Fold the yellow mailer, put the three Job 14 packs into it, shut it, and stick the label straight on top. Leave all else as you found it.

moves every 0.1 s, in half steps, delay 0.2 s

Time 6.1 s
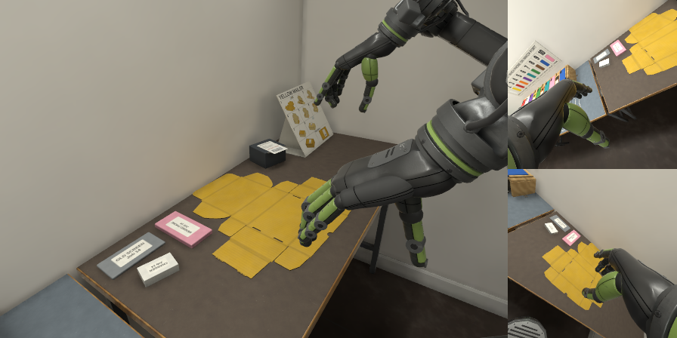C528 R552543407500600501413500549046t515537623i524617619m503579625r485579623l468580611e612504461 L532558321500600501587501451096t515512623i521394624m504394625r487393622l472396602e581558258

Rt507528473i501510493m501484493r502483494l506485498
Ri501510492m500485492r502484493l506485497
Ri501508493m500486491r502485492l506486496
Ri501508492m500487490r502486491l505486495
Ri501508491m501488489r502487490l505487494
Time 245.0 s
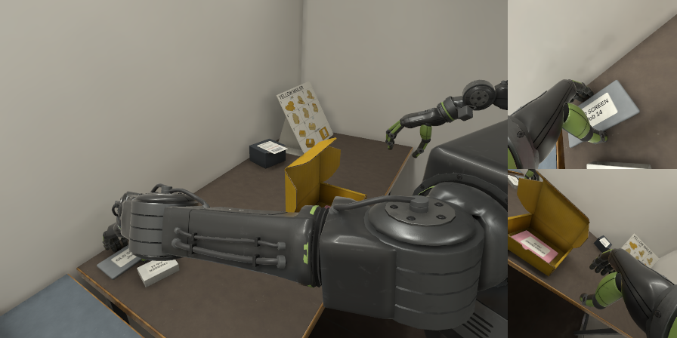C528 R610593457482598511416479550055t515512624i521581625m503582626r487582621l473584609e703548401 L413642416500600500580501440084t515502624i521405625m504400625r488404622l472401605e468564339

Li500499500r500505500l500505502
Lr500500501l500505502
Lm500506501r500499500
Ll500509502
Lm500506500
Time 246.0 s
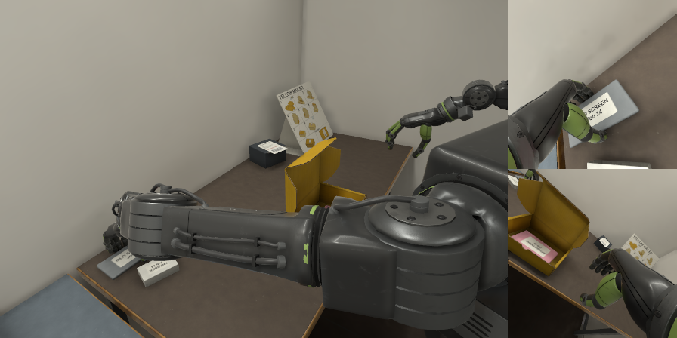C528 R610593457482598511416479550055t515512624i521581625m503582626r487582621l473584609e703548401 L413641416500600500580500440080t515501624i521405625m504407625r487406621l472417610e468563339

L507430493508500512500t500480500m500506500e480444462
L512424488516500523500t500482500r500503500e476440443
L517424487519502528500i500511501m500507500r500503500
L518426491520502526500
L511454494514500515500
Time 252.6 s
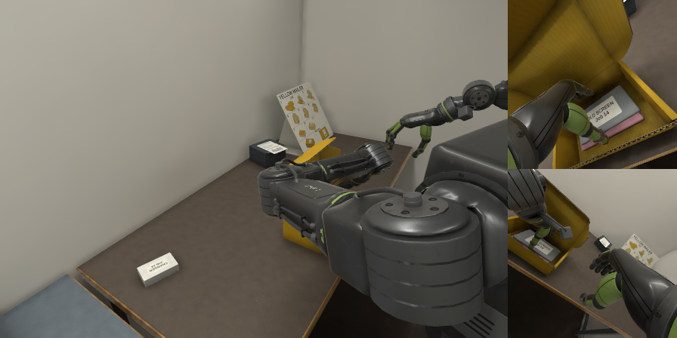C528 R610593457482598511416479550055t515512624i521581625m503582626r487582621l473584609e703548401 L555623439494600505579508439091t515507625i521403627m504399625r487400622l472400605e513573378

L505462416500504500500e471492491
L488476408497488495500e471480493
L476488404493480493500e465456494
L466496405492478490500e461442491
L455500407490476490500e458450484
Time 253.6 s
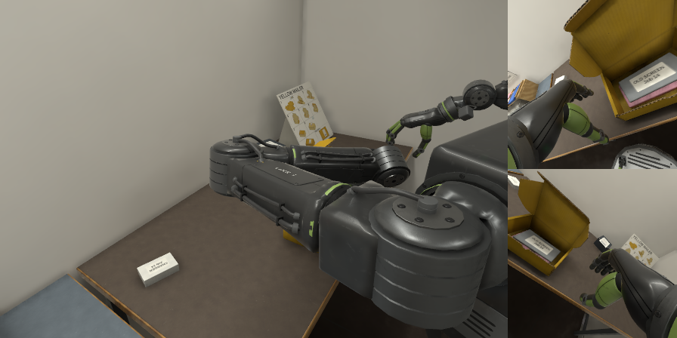C528 R610593457482598511416479550055t515512624i521581625m503582626r487582621l473584609e703548401 L539615397499600501588502452091t515507625i521403627m504399625r487400622l473401605e488559366

L404516469498494500500
L403512475498494500500
L401512485500502502500
L401508495503512505500e451480408
L400506501503518507500e461476410
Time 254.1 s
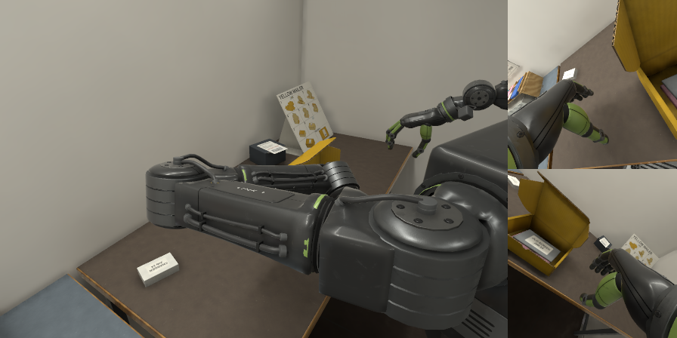C528 R610593457482598511416479550055t515512624i521581625m503582626r487582621l473584609e703548401 L509620391499600500589501455091t515507625i521403627m504399625r487400622l473401605e469557343

L400504505503518507500e467482409
L401504509503518507500e474486414
L399504509503518507500e482492418
L399502509503518507500e485490422
L401502509505518505500
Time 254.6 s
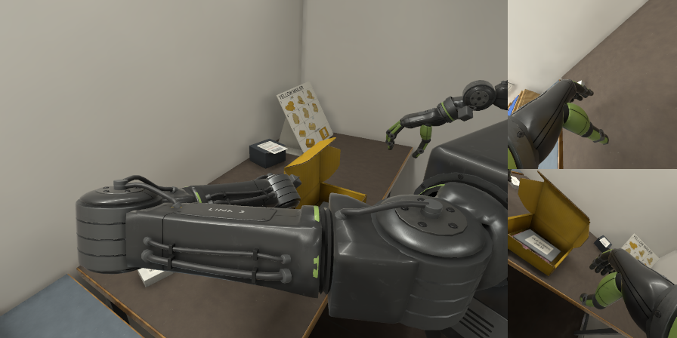C528 R610593457482598511416479550055t515512624i521581625m503582626r487582621l473584609e703548401 L484622393494600502581506441091t515507625i521403627m504399625r487400622l473401605e461552319

L401504509505520505500
L399504509503518507500
L399504509503518507500
L401504509505518507500e499498473
L401504509505518507500e498496486
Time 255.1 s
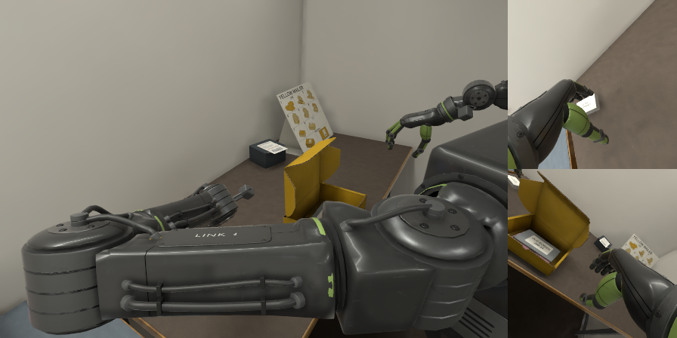C528 R610593457482598511416479550055t515512624i521581625m503582626r487582621l473584609e703548401 L456623396489599506568512428091t515507625i521403627m504399625r487400622l473401605e460552304

L407502510503518507500e499498494
L442500506e500500498
L482498501
L502496498502500500500
hold
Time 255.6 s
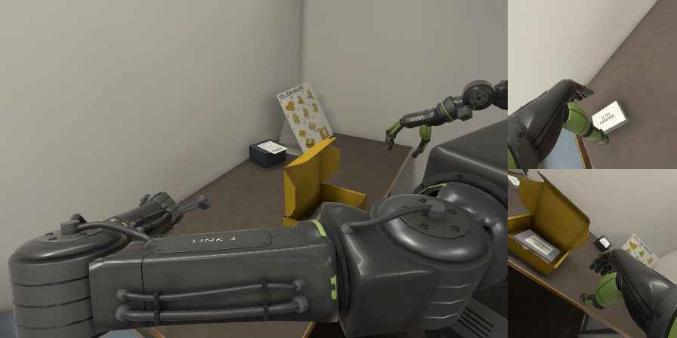C528 R609593457482598511416479550055t515512624i521581625m503582626r487582621l473584609e703548401 L437624398486599509559516421091t515507625i521403627m504399625r487400622l473401605e460551302

L502502500t500496500i500498499m500506501r500503499l500503501
L495516503497500495500i500498499
L489532506492500488500m500505500r500504500
L486540508490500486500t500498499r500502500
L486538508492500488500i500496498l499497499
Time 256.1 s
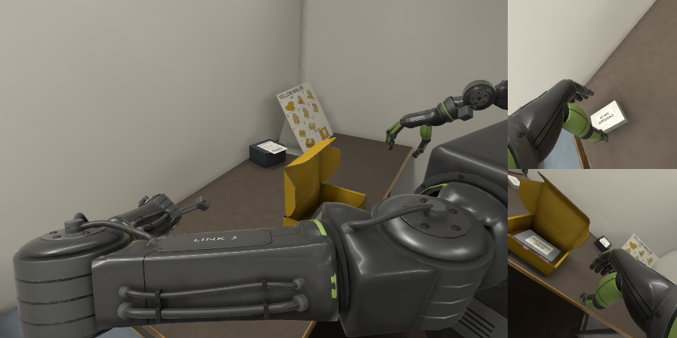C528 R610593457482598511416479550055t515512624i521581625m503582626r487582621l473584609e703548401 L436628398490599507559511420083t515503625i521405627m504405626r487403621l473407607e460552305

L491536503494500491500t500499500i500496498e501502531
L498532498497500493500t500496501i500494499
L500530498497500495500t500491501i500497499m500502500
L500530498497500495500t500501500i500497498m500499500
L500518500i500502499m500499500
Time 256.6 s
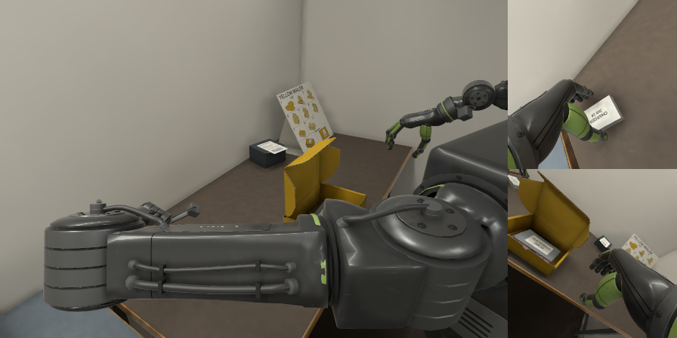C528 R610593457482598511416479550055t515512624i521581625m503582626r487582621l473584609e703548401 L435638399499600501559501420080t515498625i521401626m504405625r487404621l473404606e460553313

Li500502499
Li500503500
hold
L500496498
hold
L498496498
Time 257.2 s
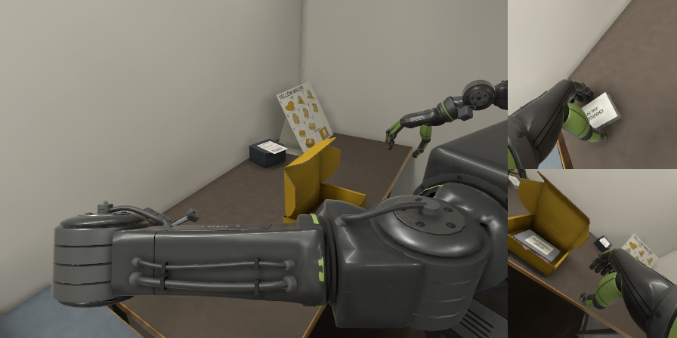C528 R610593457482598511416479550055t515512624i521581625m503582626r487582621l473584609e703548401 L435641400500600500559500419082t515502624i521405626m504405625r487404621l473404606e460555314

L499496496
hold
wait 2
Lt500495500i500504500m500505500r500505500l500504502
L500496498
Li500504500m500505500r500505500
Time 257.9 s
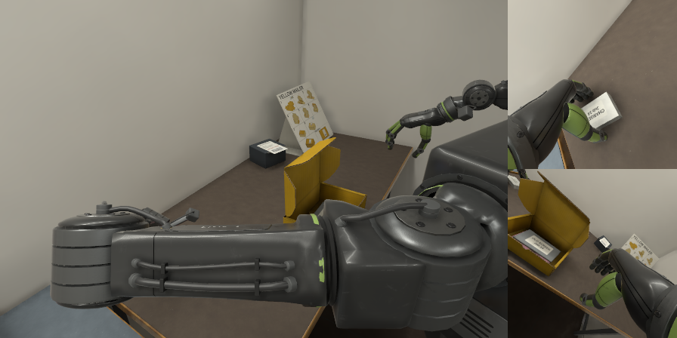C528 R610593457482598511416479550055t515512624i521581625m503582626r487582621l473584609e703548401 L434640399500600500559500419081t515501625i521406626m504405625r487405621l473404607e460554313

Lt500496500i500504500m500505500r500505500l500504501
Lt500496500i500504500m500505500r500505500l500507501
Lt500496500i500504500m500505500r500505500l500507501
Lt500496500i500504500m500505500r500505500l500506500
Lt500496500i500504500m500505500r500505500l500505500
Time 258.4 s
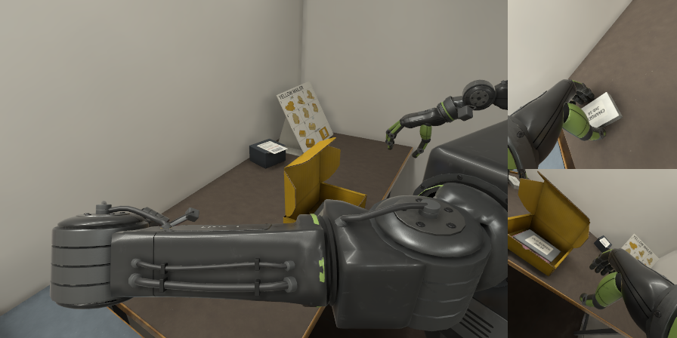C528 R610593457482598511416479550055t515512624i521581625m503582626r487582621l473584609e703548401 L434640399500600500559500419066t515494625i521413626m504414625r488413621l473414609e460554313

Lt500496500i500504500m500505500r500505500l500505500
Lt500496500i500504500m500505500r500505500l500505500
Lt500496500i501504500m500505500r500505500l500505500
Lt500496500i501505500m500505500r500505500l500505500
Lt500501500i500505500m501500500r500505500l500505500
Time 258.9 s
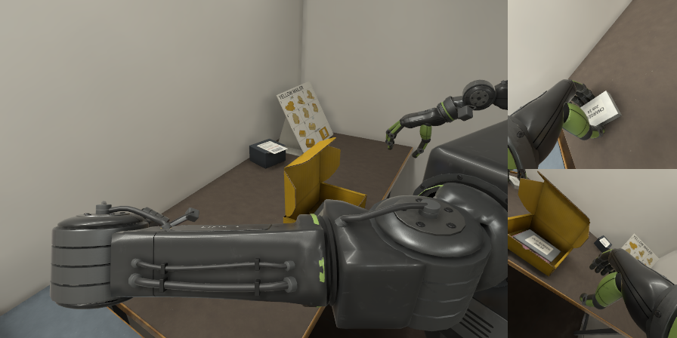C528 R610593457482598511416479550055t515512624i521581625m503582626r487582621l473584609e703548401 L434640399500600500559500419055t515489625i521419626m504421625r488421621l473422609e460554313

Li500505500m500499500r500499500l500505500
Li500505500r500499500l500505500
Lt500496500i500501500m500501500r500501500l500499500
Lt501488499i500504499m500504499r500501500
Lt501481498i499506499m500505499r500502500
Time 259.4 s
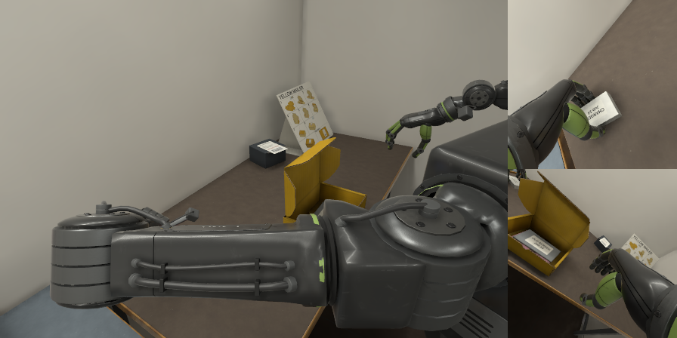C528 R610593457482598511416479550055t515512624i521581625m503582626r487582621l473584609e703548401 L434640399500600500559500419054t515491625i521424626m504421625r487422622l473428609e460554313

Lt501481498i499509499m500505499r500502500
Lt501481498i500511498m500506499r500503500l499502500
Lt500482498i500512498m500507499
hold
L500496500r500503499
hold
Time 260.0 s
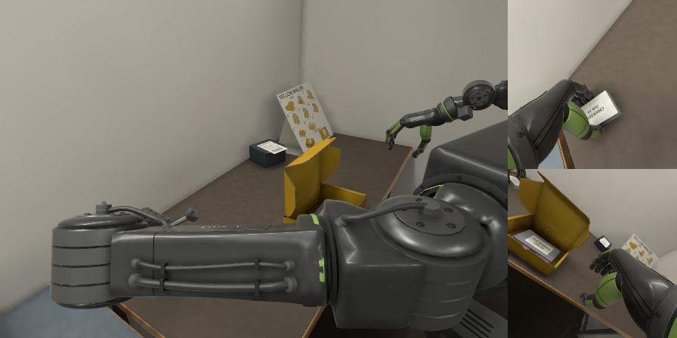C528 R610593457482598511416479550055t515512624i521581625m503582626r487582621l473584609e703548401 L434640399500600500559500419050t516488624i521423625m504423625r487423622l472428609e460554313

hold
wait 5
L502494498
L502486498
L500472498
L500456498
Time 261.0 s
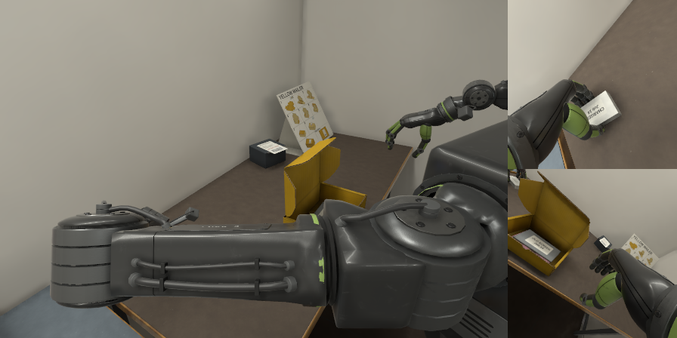C528 R610593457482598511416479550055t515512624i521581625m503582626r487582621l473584609e703548401 L434639399500600500559500419050t516488624i521423625m504423625r487424621l472428609e460554313

L507442497502500502500t499481498
L519434497505500509500e499476469
L525432494510500514500e500476465
L530432493510500514500e501484462
L523444494508500510500e501492470
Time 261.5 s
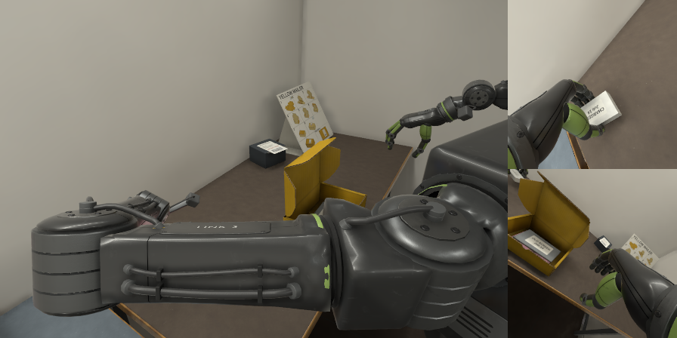C528 R610593457482598511416479550055t515512624i521581625m503582626r487582621l473584609e703548401 L436625399495600503559505420050t515489625i521424625m504424625r487424621l472428609e460548306

L511470498505500505500
hold
hold
hold
L502498498
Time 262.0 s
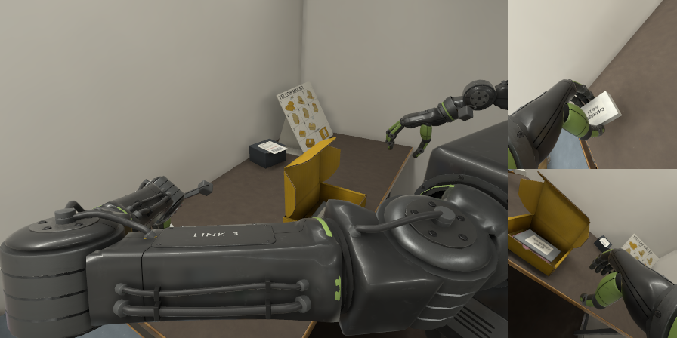C528 R610593457482598511416479550055t515512624i521581625m503582626r487582621l473584609e703548401 L440616398488599508559514420050t515489625i521424625m504424625r487424621l472428609e460547302

hold
L504498499
L502500498
hold
hold
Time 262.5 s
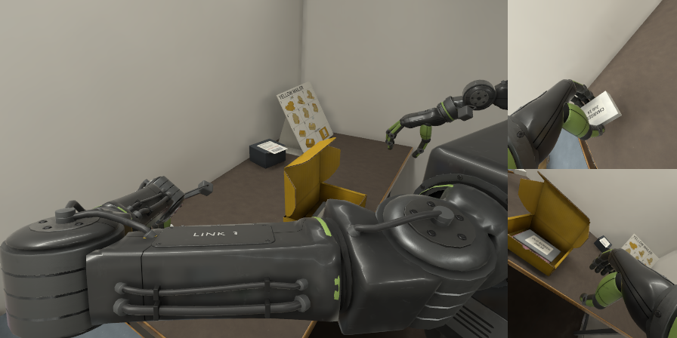C528 R610593457482598511416479550055t515512624i521581625m503582626r487582621l473584609e703548401 L440617398489599508559513420050t515489625i521424625m504424625r487424621l472428609e460547302

hold
L547492498498490498500
L594488498499478496500
L612486499499474496500
L610486499499476496500e502494549
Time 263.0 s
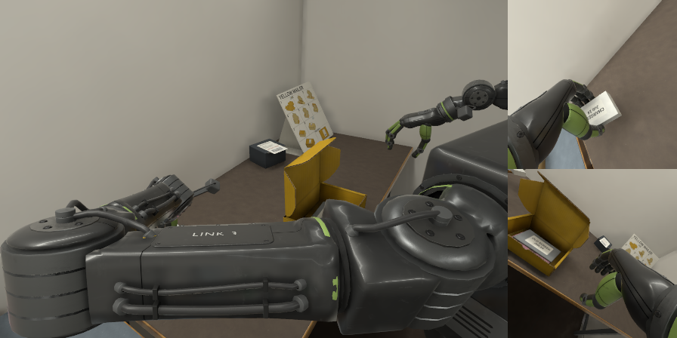C528 R609593457482598511416479550055t515512624i521581625m503582626r487582621l473584609e703548401 L450616398490599507565512425050t515489625i521424625m504424625r487424621l472428609e460547303

L608488499497476495500e502488559
L608488497497474495500e506488572
L610488497497474495500e510492581
L610488497497474495500e518494593
L608486499499474496500e524494596
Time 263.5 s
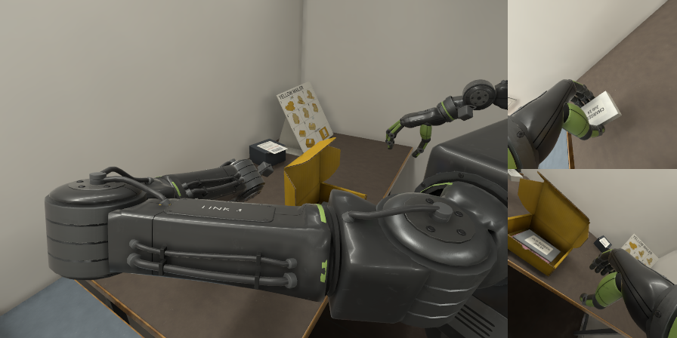C528 R610593457482598511416479550055t515512624i521581625m503582626r487582621l473584609e703548401 L480613398493600503581508442050t515489625i521424625m504424625r487424621l472428609e462546320

L608486499499476496500e535498602
L606492498497480495500e542506599
L603492502497486495500e546504593
L600494508499506496500e545506577
L598496511501526496500e544502563
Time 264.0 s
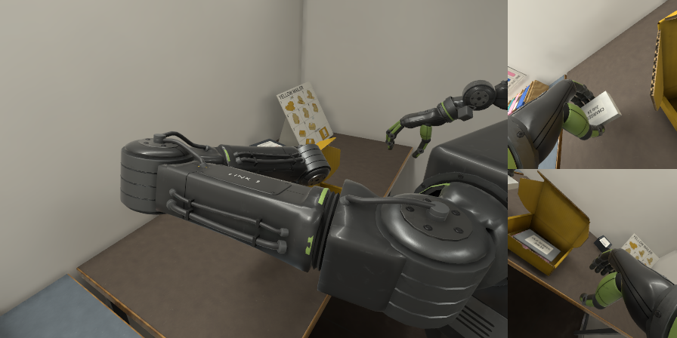C528 R610593457482598511416479550055t515512624i521581625m503582626r487582621l473584609e703548401 L509611398497600501591504459050t515489625i521424625m504424625r487424621l472428609e471546347

L594498510503536496500e540500552
L591496514503538496500e538500547
L588502520503538496500e541504546
L582502531504536499500e545502544
L573500547509524508500e563498556
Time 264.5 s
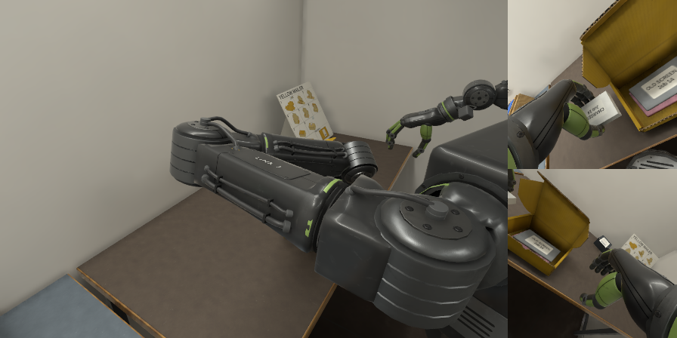C528 R610593457482598511416479550055t515512624i521581625m503582626r487582621l473584609e703548401 L537611404500600503572502431050t515489625i521424625m504424625r487424621l472428609e483546362

L568500563514510515500e584502566
L561500578517502517500e589506560
Re500506500 L558504585519502518500e588526554
Re500500502 L555504589519502520500e582552541
L550502584518500515500e574564529
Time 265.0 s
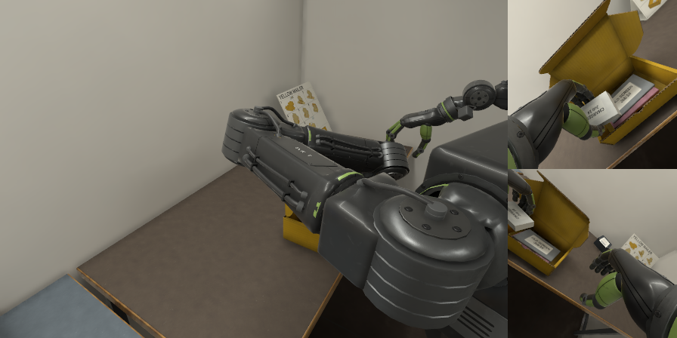C528 R610593457482598510416480550055t515512624i521581625m503582626r487582621l473584609e703549401 L554612422488598515565519427050t515489625i521424625m504424625r487424621l472428609e504549377

L518524558504492503500e537576509
L486538532492484488500e502580490
L468544521487480483500e491578482
L469546517483480481500e498562486
L478548510481482478500
